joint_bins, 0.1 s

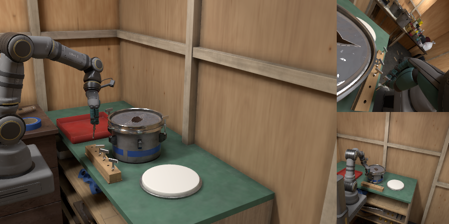R joints -6 6 11 109 -26 91 136, 367 6 162, -2 4 -100, -41 -91 -3, 2, tips 13 31 104, 20 45 106, 5 46 105. Torso joints 478. Base. Camera -51 -1180 618, 51 80 -32, 85 -53 2

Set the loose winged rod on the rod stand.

127 133 128 129 126 126 137 0 128 128 128 128 128 128 128 128 128 128 128 128 128
